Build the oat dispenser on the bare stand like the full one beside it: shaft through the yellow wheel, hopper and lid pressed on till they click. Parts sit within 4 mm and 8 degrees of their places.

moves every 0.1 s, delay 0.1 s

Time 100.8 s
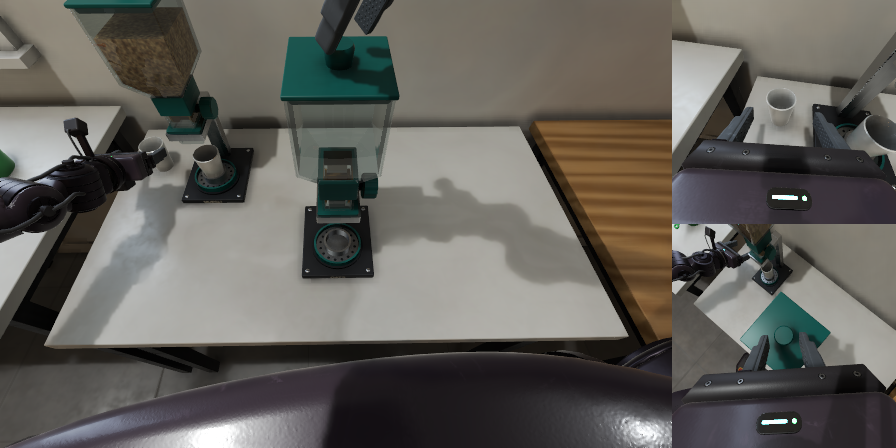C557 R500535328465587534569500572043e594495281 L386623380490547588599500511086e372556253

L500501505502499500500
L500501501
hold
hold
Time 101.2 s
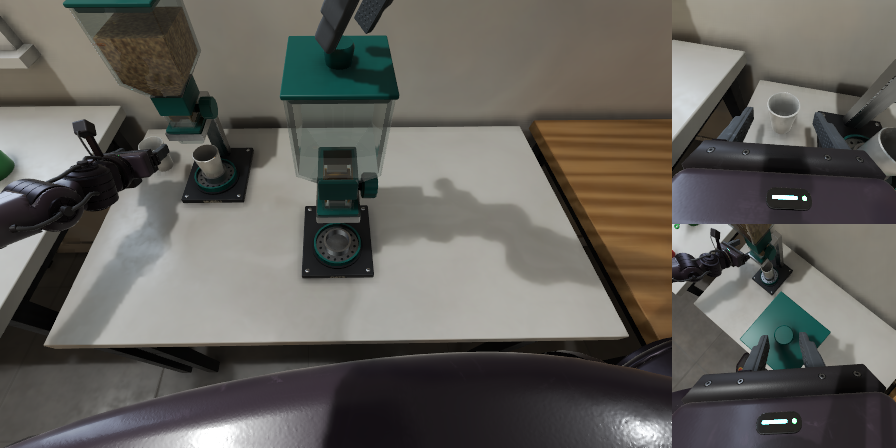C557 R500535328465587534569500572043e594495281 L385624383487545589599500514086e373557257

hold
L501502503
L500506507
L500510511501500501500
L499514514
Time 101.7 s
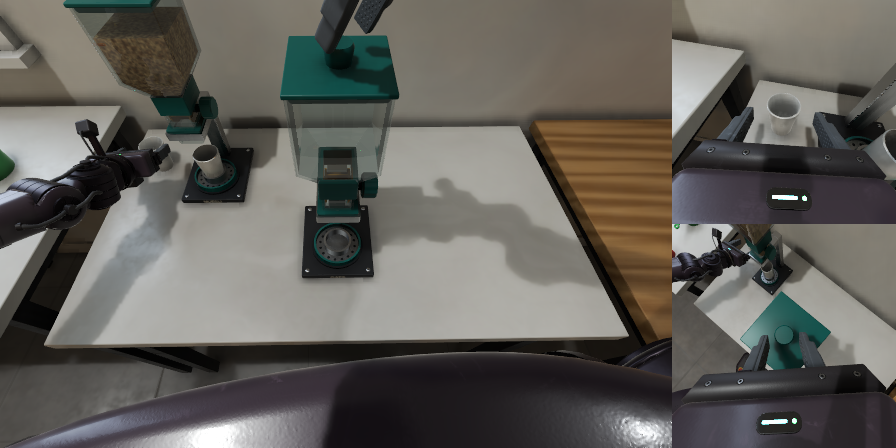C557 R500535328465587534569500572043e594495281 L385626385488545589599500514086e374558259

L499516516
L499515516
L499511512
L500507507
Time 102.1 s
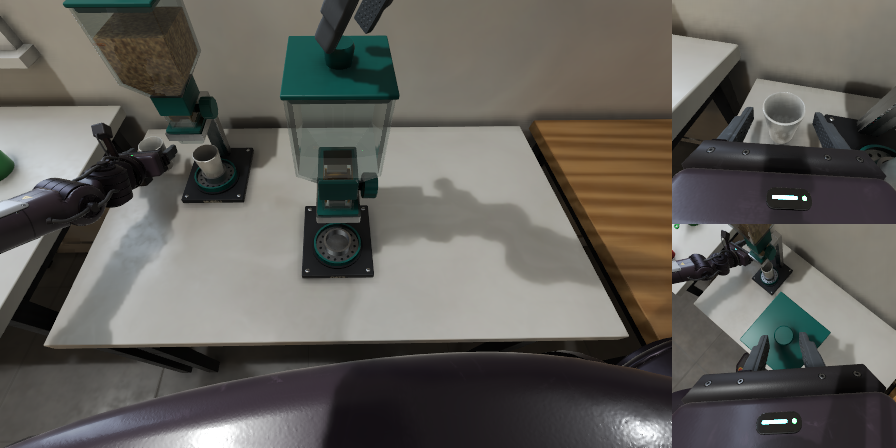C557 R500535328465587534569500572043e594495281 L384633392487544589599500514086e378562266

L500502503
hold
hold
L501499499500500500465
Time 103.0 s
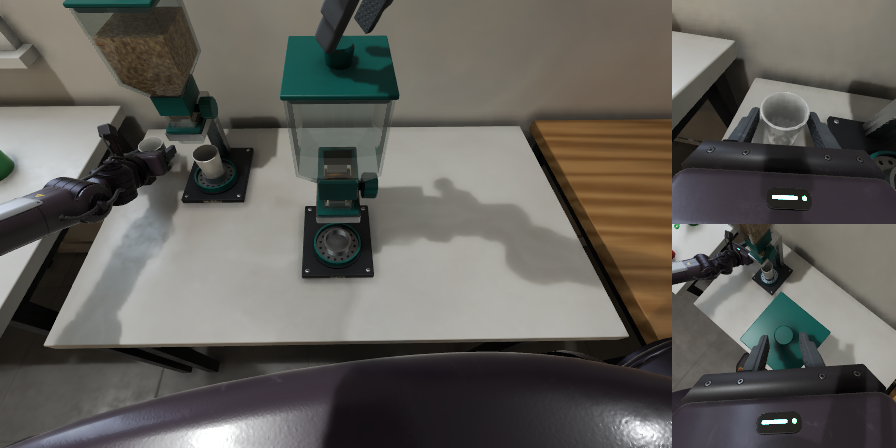C557 R500535328465587534569500572043e594495281 L384635395487544589599500514062e380563269

hold
L501499499500500500495
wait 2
L501493499500500500508
L502487498
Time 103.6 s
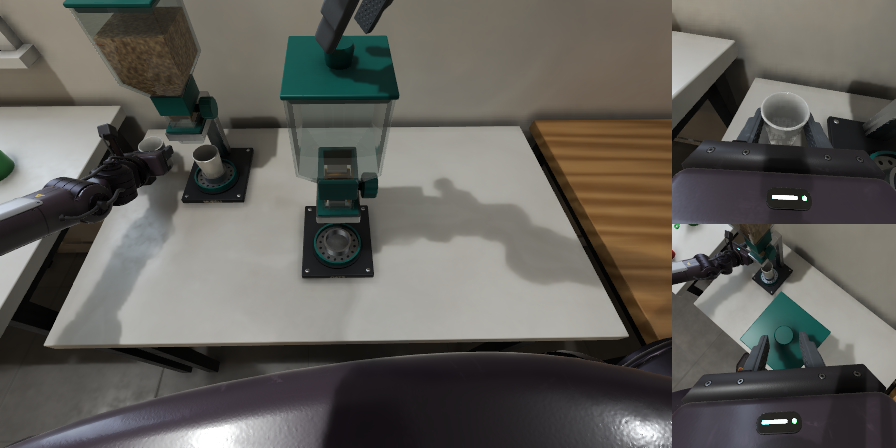C557 R500535328465587534569500572043e594495281 L384635395487544589599500514054e380564269

L503479494
L505474486501501501500
L511474474501503502500
L517476463501506502500
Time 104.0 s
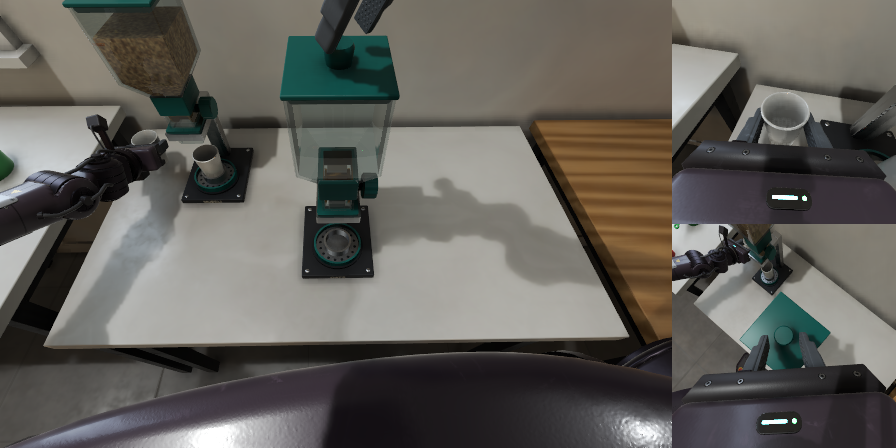C557 R500535328465587534569500572043e594495280 L386626390488543589599501513054e377560264

L522481458502508503500
L527486457502508503500
L532490458501509503500
L535493460501509502500e494494474
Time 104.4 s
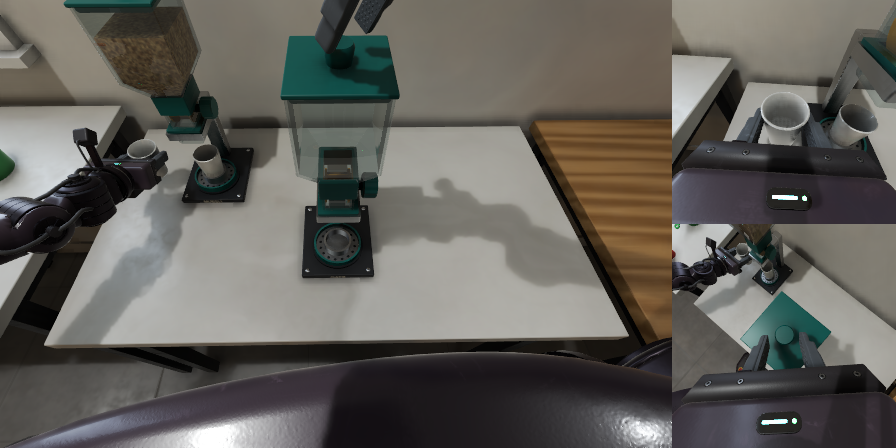C557 R500535328465587534569500572043e594495281 L396619372496541591600505502054e370555248

L539497463501509502500e496494479
L542498465500510502500
L544501468499510501500
L546501471500509500500
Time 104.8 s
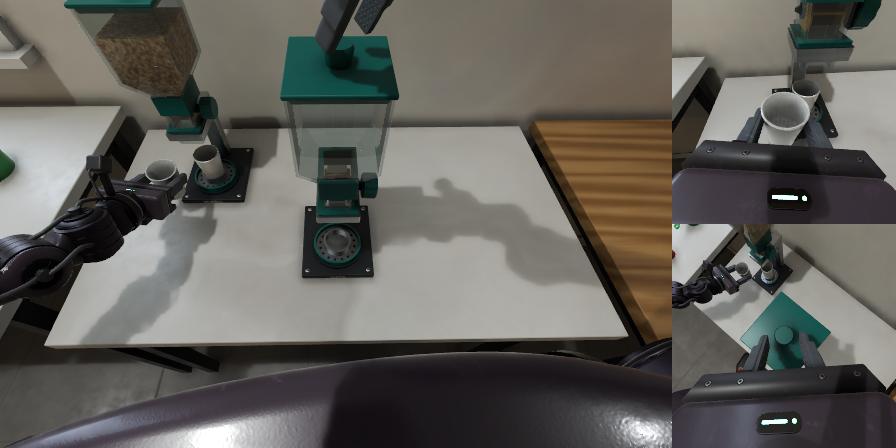C557 R500535328465587534569500572043e594495281 L413618356508541591599508488054e368554238

L549502474500509500500
L549503477499509499500
L550503479499509499500
L551503480499508499500
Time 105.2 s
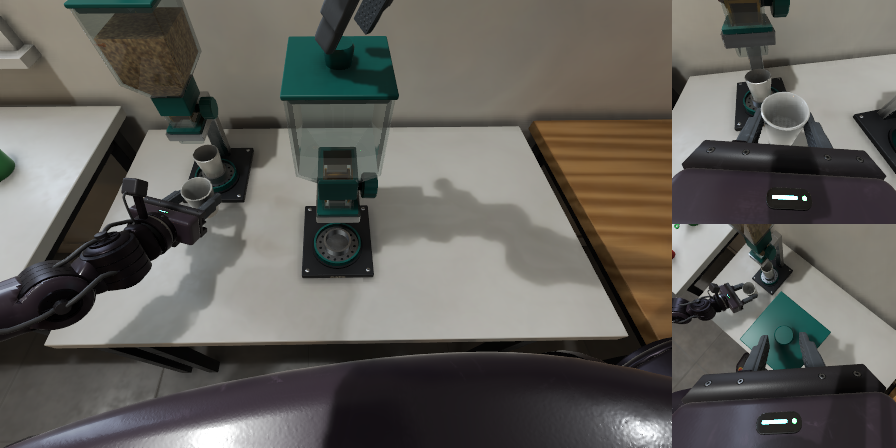C557 R500535328465587534569500572043e594495281 L434619346520542588596507474054e368555237

L552502482499508499500e505507525
L552501484499507498500e507508530
L552501486499507498500
L553502486499507498500
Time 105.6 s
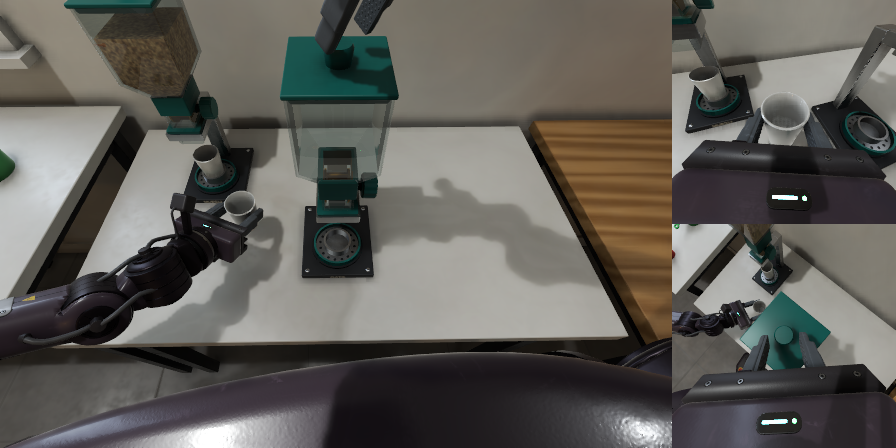C557 R500535328465587534569500572043e594495281 L459621338533543584593504462054e371560251

L553501487499507498500
L553501488499506498500
L552500490499505499500e524515539
L551500491499505499500e528514539
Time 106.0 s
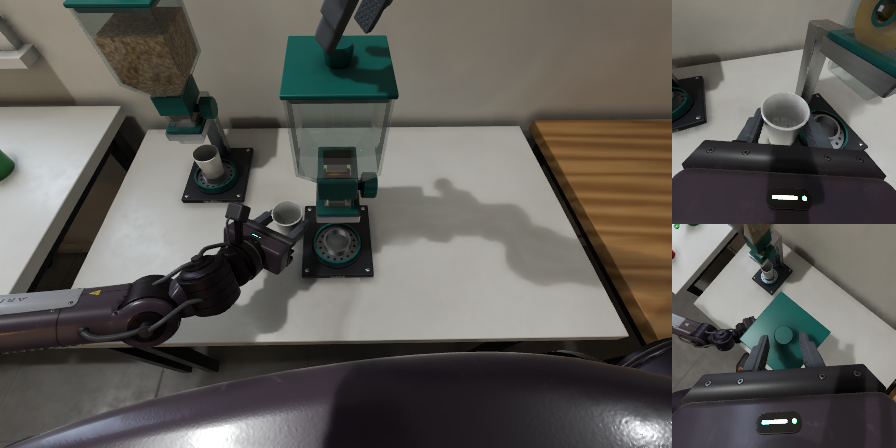C557 R500535328465587534569500572043e593495281 L480621334540543581589501455054e377566262

L546501494
L538501496
L525500499
L514501501
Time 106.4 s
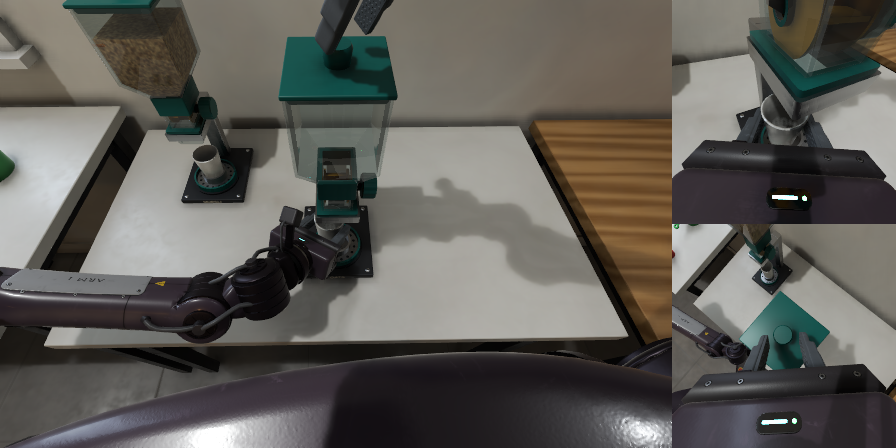C557 R500535328464587534569500572043e593495281 L498622331544544579587500451054e389573277

L506501500
hold
L500499499
hold
hold
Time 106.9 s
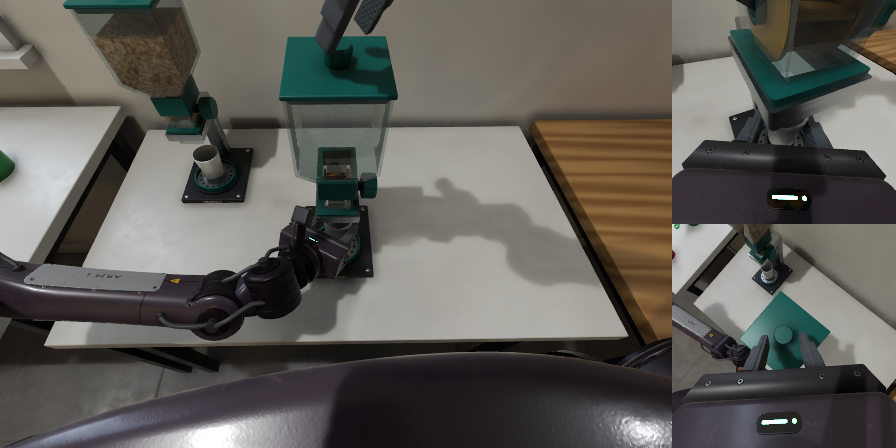C557 R500535328464587534569500572043e593495281 L501622332543544579587500452054e392574280

hold
hold
hold
L499500498
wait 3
L499503498
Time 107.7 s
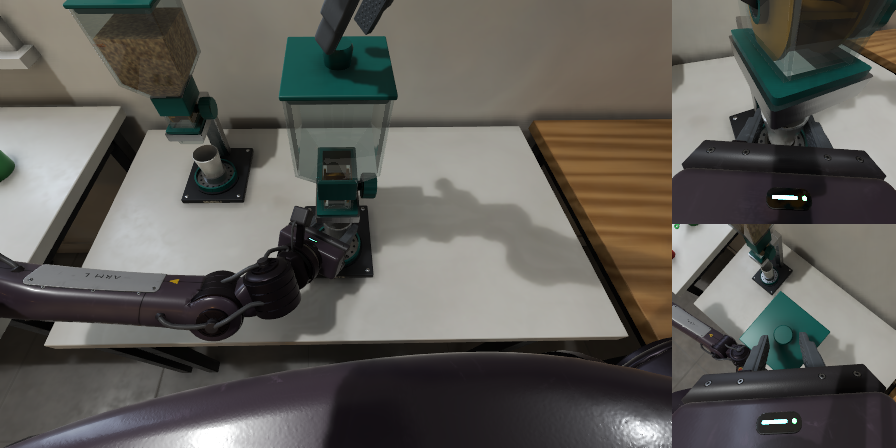C557 R500535328464587534569500572043e593495281 L501623332543544579588500452054e392574280

L498507498
L499511499
L500513499
L500512498
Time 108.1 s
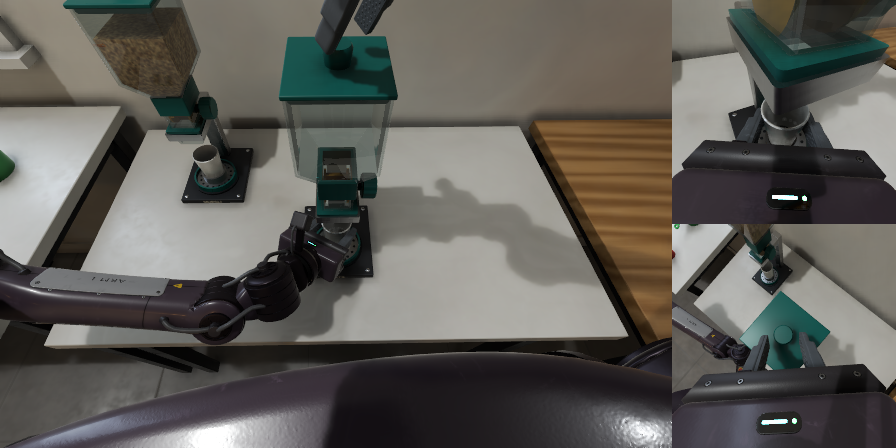C557 R500535328464587534569500572043e593495281 L500626332543544579587500452054e392575280

L500508499
L500504499
hold
hold
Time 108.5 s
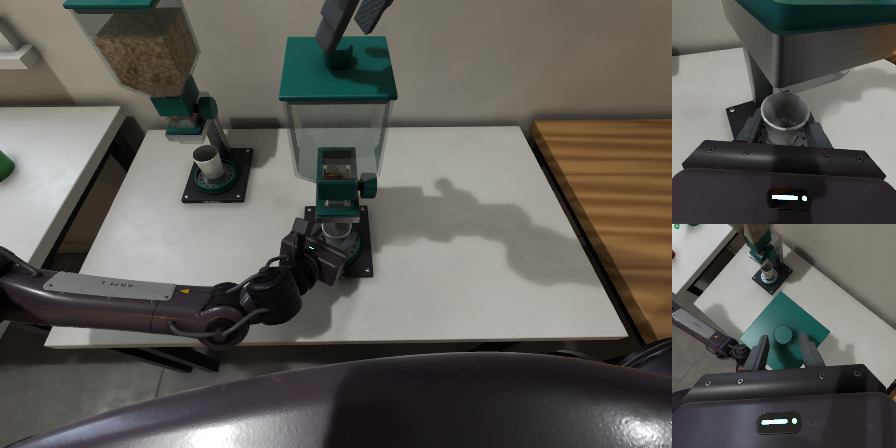C557 R500535328464587534569500572043e593495281 L500630332544544579588500452054e394577280

L500500499500500500519
hold
hold
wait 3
L499499498
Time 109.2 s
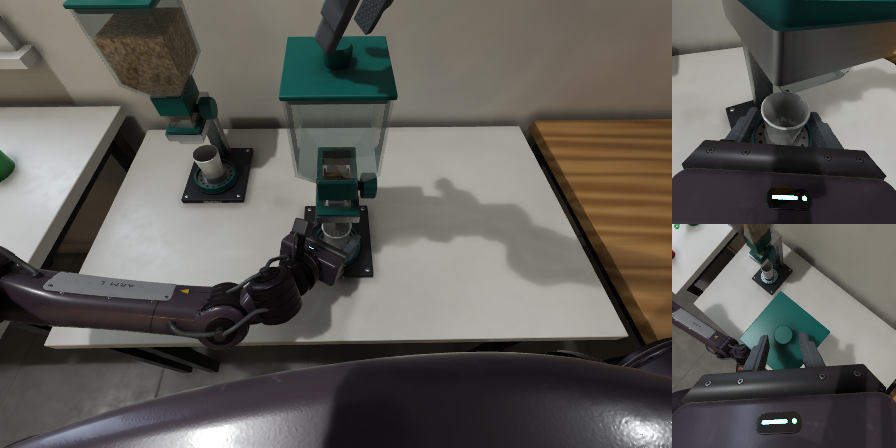C557 R500535328464587534569500572043e593495281 L500630332543544579588500452073e394577280

L497497494
L494493489
L489488480
L485483472
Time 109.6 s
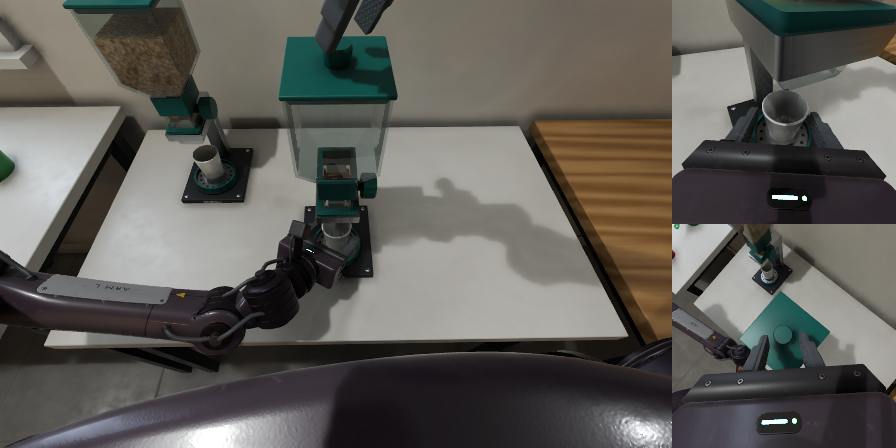C557 R500535328464587534569500572043e593495281 L499628330544544579587500452073e392577279

L484479470e485491488
L485478472
L489483479
L494489487
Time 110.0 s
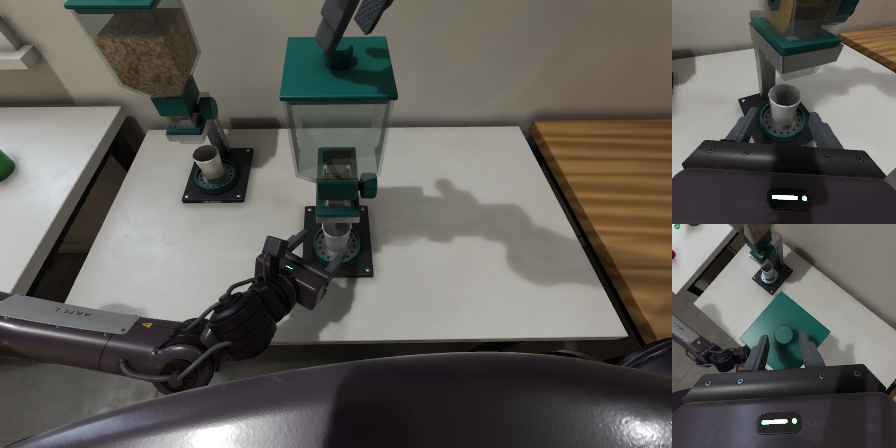C557 R500535328464587534569500572043e594495281 L492620318544544579587500451073e386574273

L498494494
hold
hold
hold
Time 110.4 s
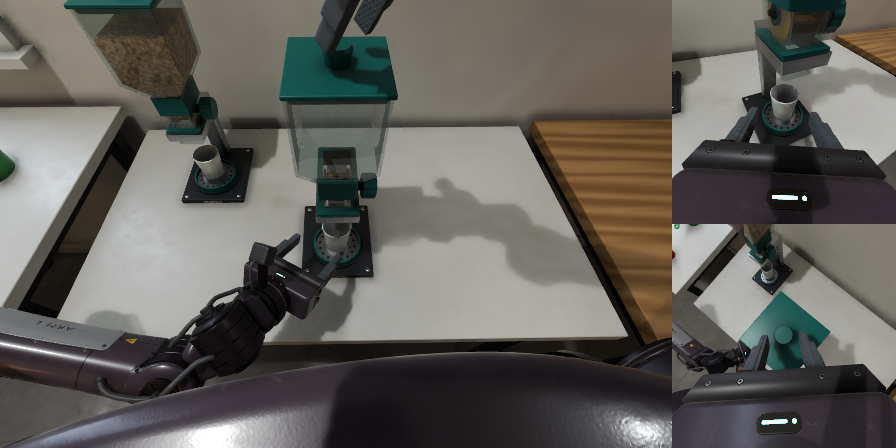C557 R500535328464587534569500572043e593495281 L490617315544544579587500452073e385574271

hold
hold
hold
L501500498
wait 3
R501496498
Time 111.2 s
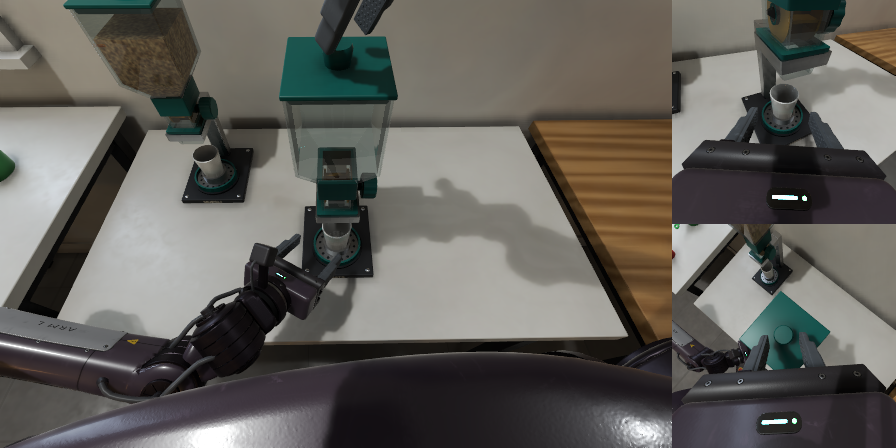C557 R500535328464587534569500572043e593495281 L490617315544544579588500452073e385574271

R504491497500500500527
R511486497
R519483498
R530484502
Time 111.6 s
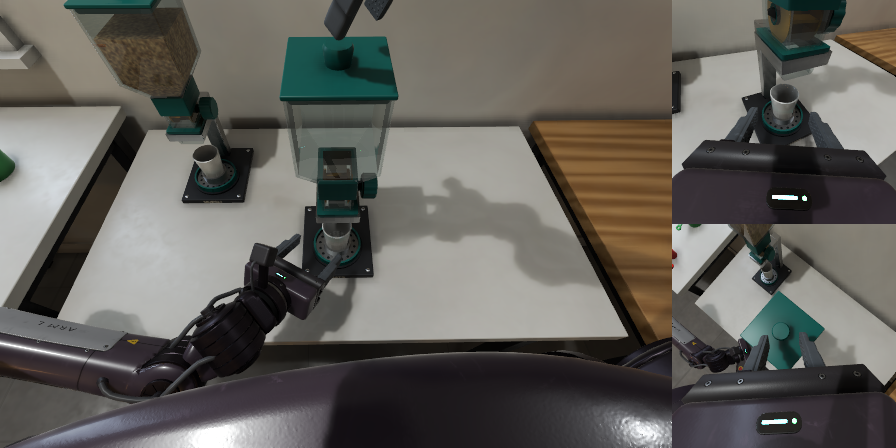C557 R505530328464587534569500572057e596495279 L491617315544544579587500452073e385574271

R537487505e517505484
R535491506e515503481
R529494505e511504487
R519496504e507504494
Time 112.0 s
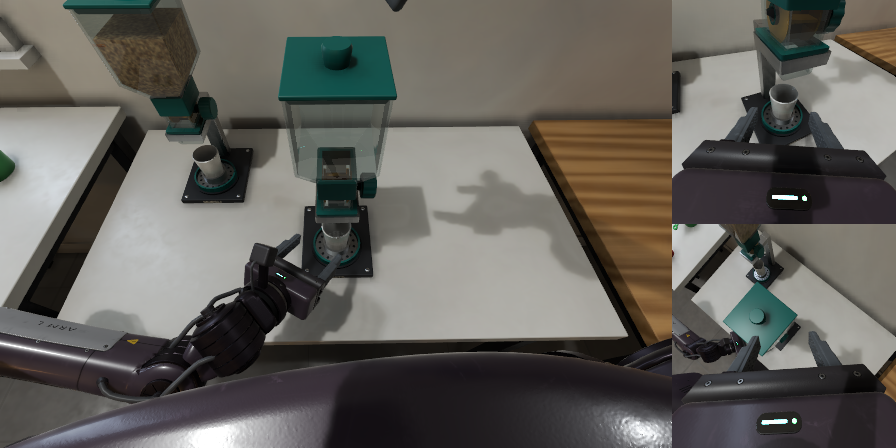C557 R518526330464587534569501572070e601497273 L490617315544544579587500452073e385574271

R511498502
hold
R501499499
hold
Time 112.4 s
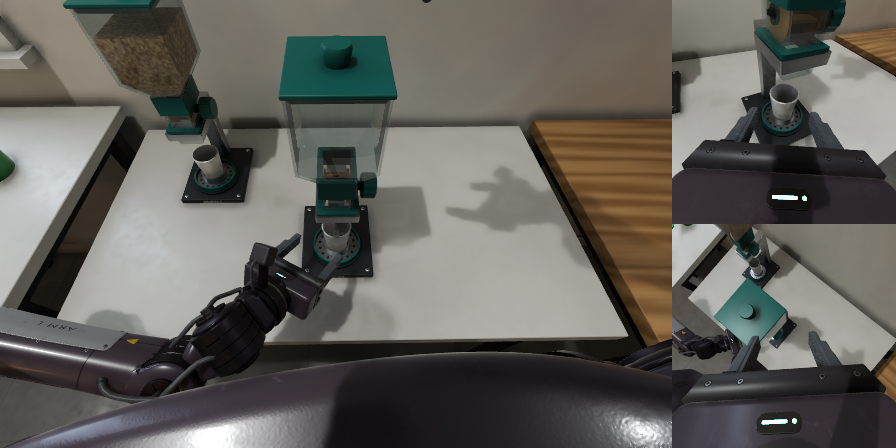C557 R523525332464587534569501572070e603498271 L490617315544544579588500452073e385574271

hold
hold
hold
R499499499
R498499498
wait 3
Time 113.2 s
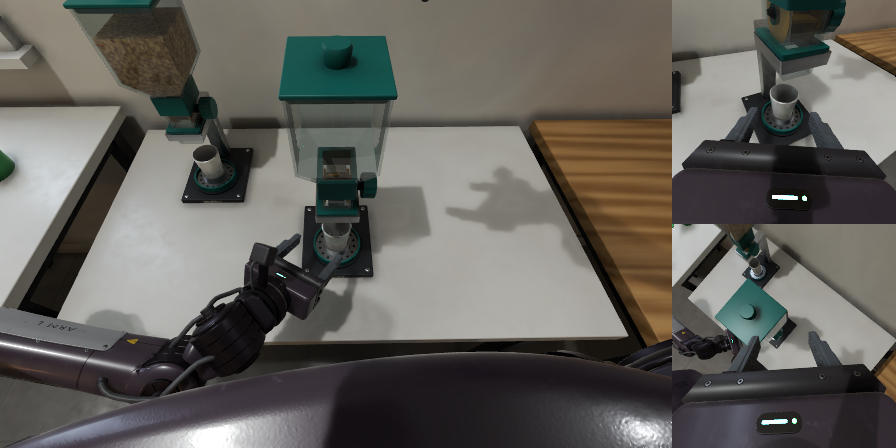C557 R522525331464587534569500572070e603498271 L490617315544544579587500452073e385574271

hold
hold
hold
hold
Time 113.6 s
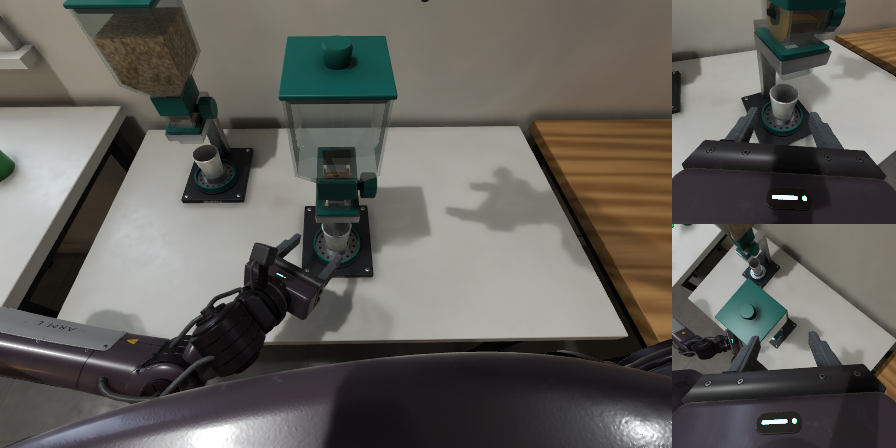C557 R522525331464587534569500572070e603498271 L490617315544544579587500452073e385574271

hold
hold
hold
hold
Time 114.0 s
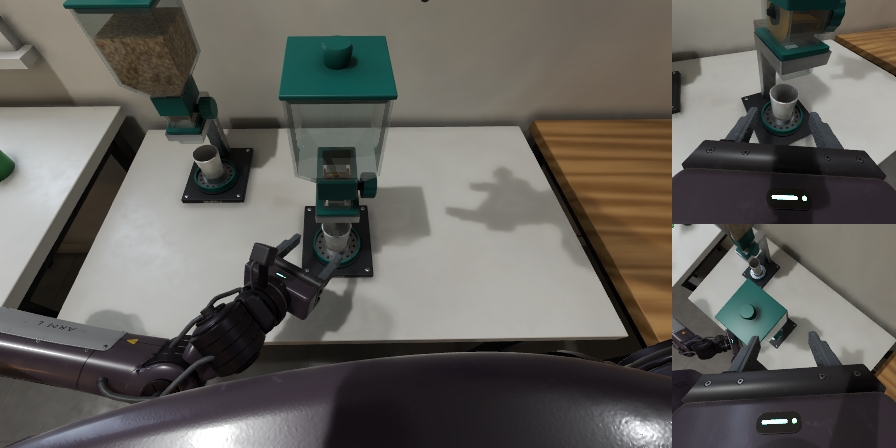C557 R522525331464587534569500572070e603498271 L490617315544544579587500452073e385574271

done
